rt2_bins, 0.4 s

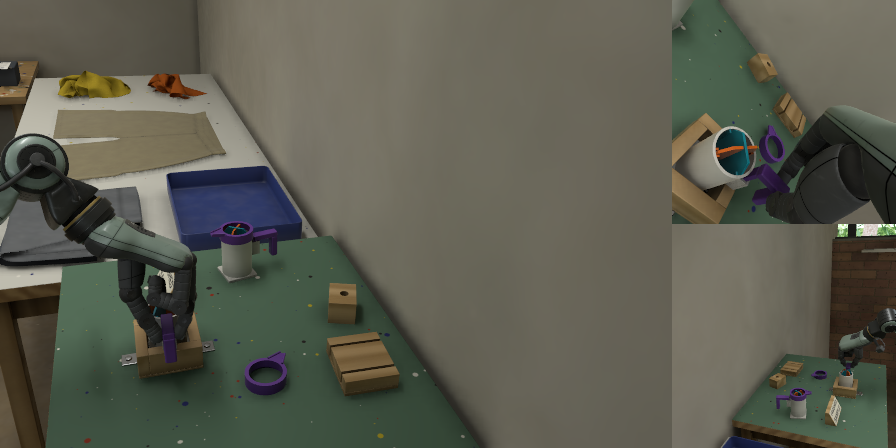R 497 -36 95, -6 -31 -95, 93 -36 6, 2, tips 20 42 148, 21 71 150, 9 54 76, -14 52 67. Base. Camera 251 -673 597, 57 69 -45, 79 -61 5

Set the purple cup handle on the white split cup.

0 129 128 127 128 128 128 255 128 128 128 128 128 128 128 128 128 128 128 128 128 128 128
